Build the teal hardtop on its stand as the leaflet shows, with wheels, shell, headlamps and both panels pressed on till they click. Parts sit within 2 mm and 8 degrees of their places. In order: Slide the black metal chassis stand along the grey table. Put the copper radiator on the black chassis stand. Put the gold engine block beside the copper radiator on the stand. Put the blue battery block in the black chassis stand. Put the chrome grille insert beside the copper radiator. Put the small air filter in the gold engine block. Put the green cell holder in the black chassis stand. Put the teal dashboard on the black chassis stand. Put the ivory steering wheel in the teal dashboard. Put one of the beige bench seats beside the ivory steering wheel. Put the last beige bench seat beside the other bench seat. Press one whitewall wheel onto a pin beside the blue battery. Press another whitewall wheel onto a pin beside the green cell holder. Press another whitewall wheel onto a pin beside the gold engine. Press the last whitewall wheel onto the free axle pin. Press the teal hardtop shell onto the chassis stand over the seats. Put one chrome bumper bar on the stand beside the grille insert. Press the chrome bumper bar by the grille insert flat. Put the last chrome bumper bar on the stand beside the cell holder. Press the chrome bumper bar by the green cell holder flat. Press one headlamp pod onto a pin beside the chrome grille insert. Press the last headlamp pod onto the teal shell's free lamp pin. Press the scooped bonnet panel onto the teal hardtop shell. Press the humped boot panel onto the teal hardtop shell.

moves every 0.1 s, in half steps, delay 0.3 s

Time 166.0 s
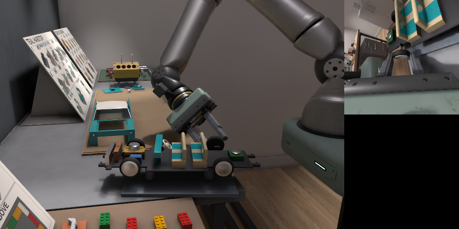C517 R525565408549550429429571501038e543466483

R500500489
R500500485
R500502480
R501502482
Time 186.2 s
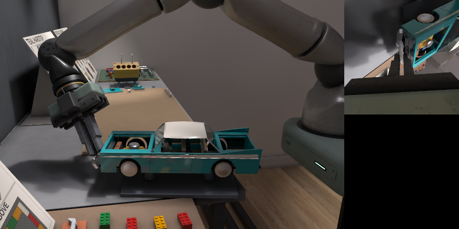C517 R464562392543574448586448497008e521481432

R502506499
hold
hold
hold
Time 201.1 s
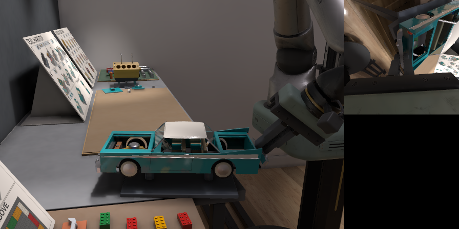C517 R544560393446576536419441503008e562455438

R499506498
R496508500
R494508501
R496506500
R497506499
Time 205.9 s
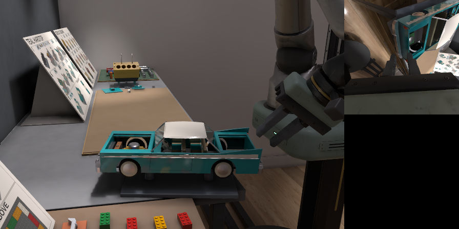C517 R546551394447576537419442503025e564450443

R447480608512506488500
R445500614512506488500
R444510616512506488500
R445514618513506490500
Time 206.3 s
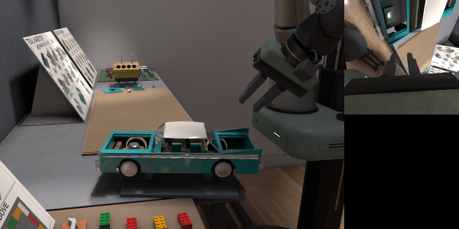C517 R537541412454577544414448501025e567441459

R446516616511506491500
R445514614510506489500
R446514616512506488500
R445514614512506488500
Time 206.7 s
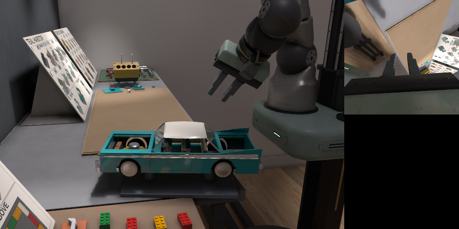C517 R524544438463577552410456501025e569437470

R445514614513506490500
R446514616513506490500
R446516616510506489500
R443516614510506489500
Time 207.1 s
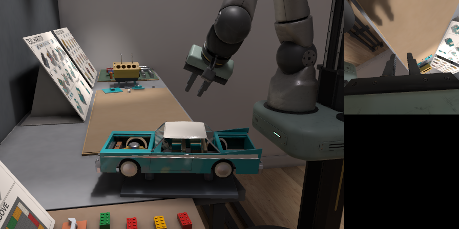C517 R512547464472575561407464502025e566437477

R445514614513504490500e454514529
R445514614513504490500
R443514614513504490500
R442514613513504490500
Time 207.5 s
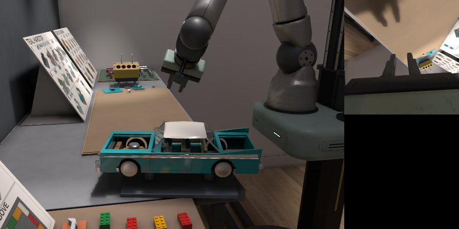C517 R500550490482571568404472503025e559439483

R443516614511506491500
R445516614511506491500
R444514612513504490500
R442514613514504492500
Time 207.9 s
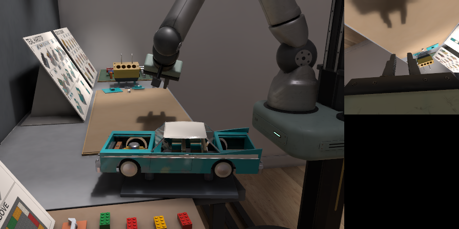C517 R488554516491566575402481505025e547444490

R443514614514504492500e443546540
R442514613513504490500e445550544
R442516613513504490500
R442516611513504490500
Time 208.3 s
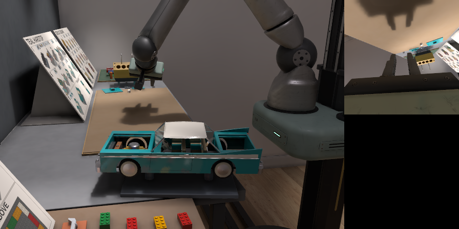C517 R476557541499559581401488507025e535453498

R443516608512504493500
R447516602512504493500
R455516587510504493500
R464518566508502494500
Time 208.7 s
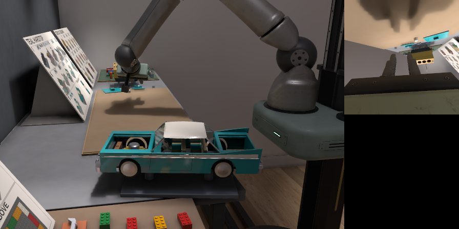C517 R465561566507551586401496511025e523466507

R474520544507500497500
R482520528
R489512514502500499500
R495504504
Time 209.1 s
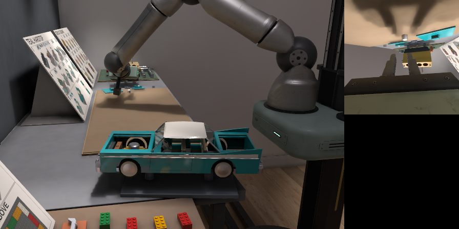C517 R457565582512545588401500513025e516479512

hold
hold
hold
hold
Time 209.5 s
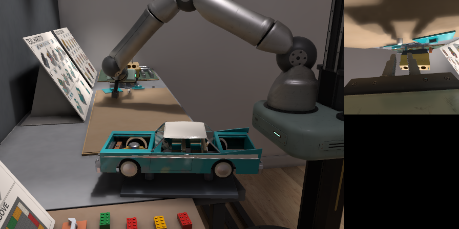C517 R456566584512544589401501514025e515481513

R499500498
hold
R499500498
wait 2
R502514499
R504528498e494514507
R504530498e494516507
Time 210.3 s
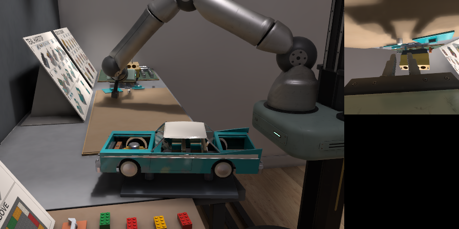C517 R456566584512544589401500513025e515481513

R502522499
R499516498
R498512501
R500508500
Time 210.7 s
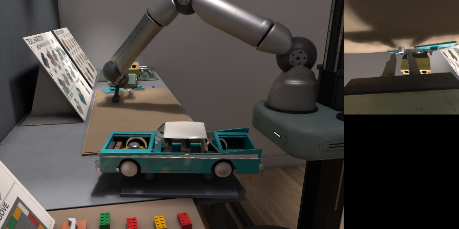C517 R456572584512544589401500513025e513485514

hold
R500500500
hold
hold
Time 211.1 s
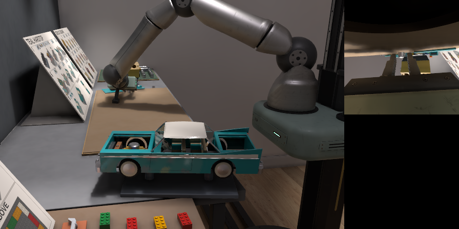C517 R456574584512544589401500513025e513486514

hold
R500500500501500502475
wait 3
R500490496499500498500
R500472489497498497500
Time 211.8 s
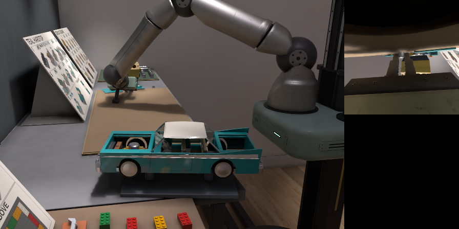C517 R456574584512544589401500513013e513486514

R501466467490496491500
R502474436484494483500
R502482405476492476500
R503486383469490470500e518466486
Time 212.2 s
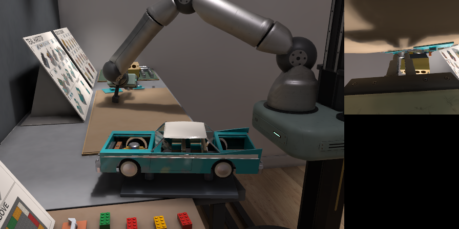C517 R456569580512547587401503512013e515481513

R505488371467488469500e516470486
R503492368465486470500e512476484
R502494366465482470500e508484483
R502492366463482470500
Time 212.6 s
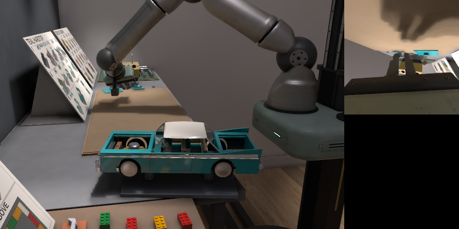C517 R457565556516562577403525500013e519473509

R504492365462482473500
R505494367463480475500
R504494365463478475500
R501492364461478476500
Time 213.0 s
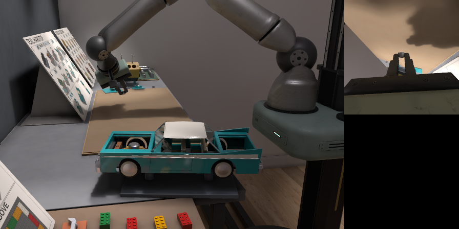C517 R457564526521577560412542478013e520470505

R501492364460476478500
R504494365461476480500e487518490
R504494365460476483500e483524490
R503494363458474484500
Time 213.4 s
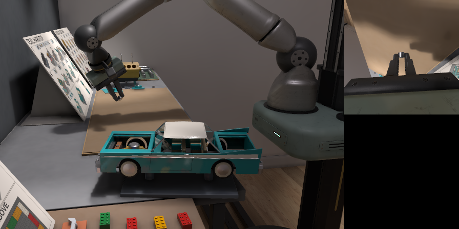C517 R458562496527587541427546450013e519471501

R503494363459474485500
R503494363459474487500
R503494363458474490500
R503494363457474493500
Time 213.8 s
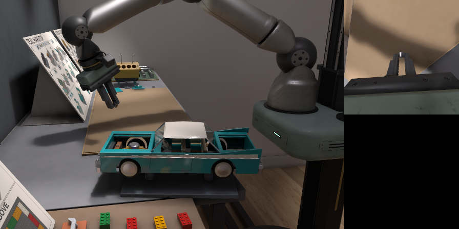C517 R458560466532593519445535424013e515477497

R502494366457474493500
R504492365456474495500
R503494363457474497500
R503494363456476500500
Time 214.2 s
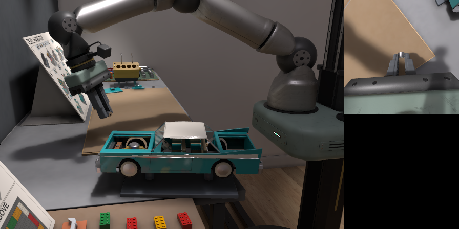C517 R459558436537593496464511407013e510485489

R503496363456476500500
R504494369457478501500
R503500383460480504500
R503504403467484506500
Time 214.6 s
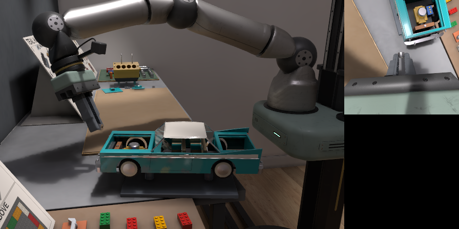C517 R460556402542586472485476404013e507497476

R506512430477490503500
R509520457486494502500
R506518480492498501500
R503510492
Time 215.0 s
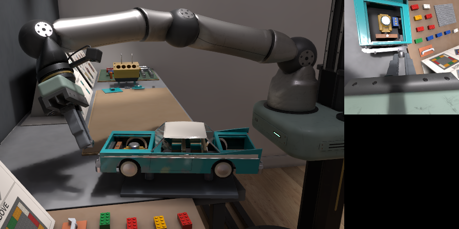C517 R461557384543580459496456410013e507507464

hold
hold
hold
R496498502
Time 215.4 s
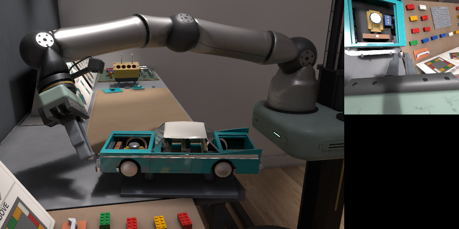C517 R462560381543579457497453412013e506508464

R497496503
R503498503
R509500500
R511500500
R511500500e496498515
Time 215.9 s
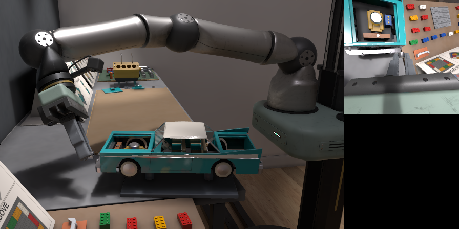C517 R462559382543579457497453412013e506508465

R509500500
R507500501
R511500500500498500500
R511500500
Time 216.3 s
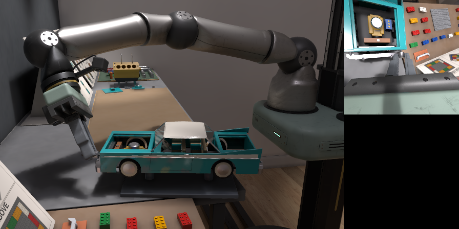C517 R464559382543579456497453412013e506506468

hold
hold
R503500501
R501500502
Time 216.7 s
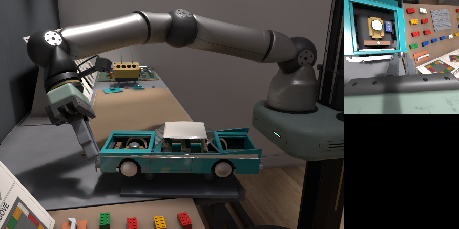C517 R465559381542579456497453412013e506505469

hold
hold
R500500500500500500510
R500500500500500500506
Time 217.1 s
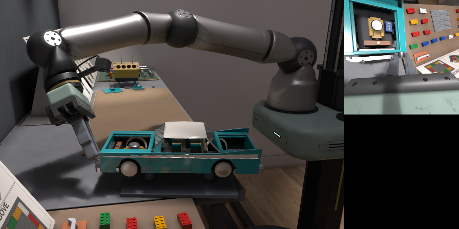C517 R465559381543579457497453412013e506506469

hold
hold
R492494506
R477480512
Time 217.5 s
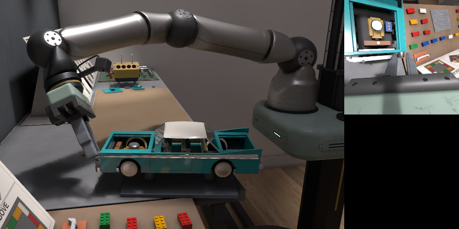C517 R465559381543579456497453412019e506506469

R466466528504502498500
R464456548511508495500
R474460579520516491500
R490476611527522488500
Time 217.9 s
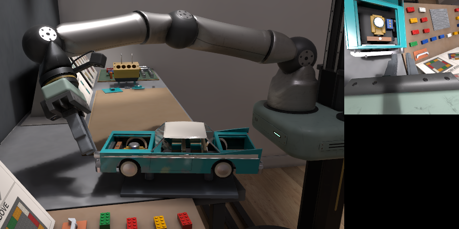C517 R461555385543579457497454411019e506506467

R502492630534526487500
R509502636536528488500
R514508636535528489500
R514510636535528491500
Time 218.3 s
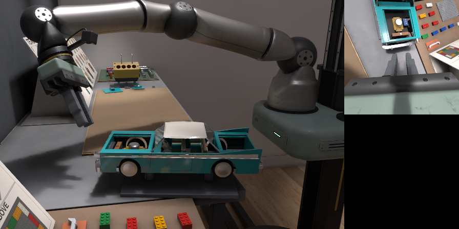C517 R458549407543583466479473406019e506497479

R514510636535530491500
R513510634536530493500e524460566
R514510636536528493500
R513512634535528495500
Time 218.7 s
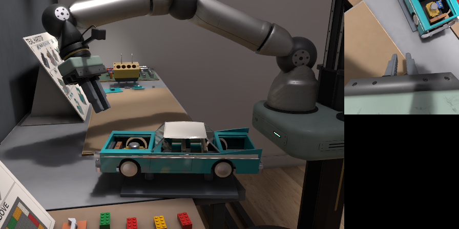C517 R461552437543588479457500410019e510485498

R515510633536530497500
R513510634536530497500
R513510634534530498500
R513510634535530500500
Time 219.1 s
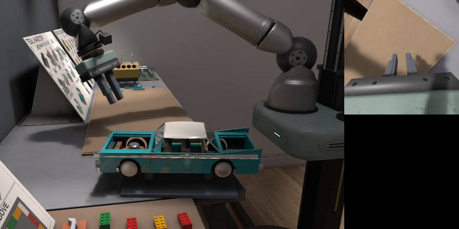C517 R464554467544590493438524426019e517476509

R514510636536530502500
R513510634537530504500
R513510634535530504500
R515510633536528506500e517492528
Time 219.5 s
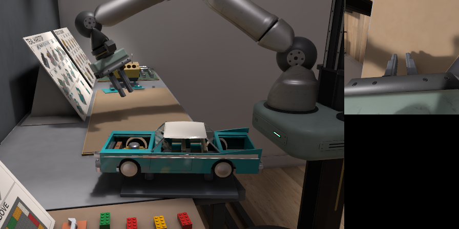C517 R467556497544590506423541451019e523471516

R513510634536528506500
R513510634534530509500
R512510632535528511500
R515510633535528511500
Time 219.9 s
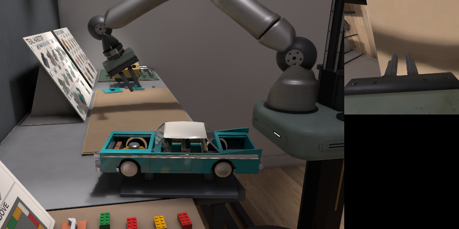C517 R471559527543588520413547482019e527469522

R512512632533528512500
R513512634534526513500
R513510634534526513500
R511510630535526515500e498524531
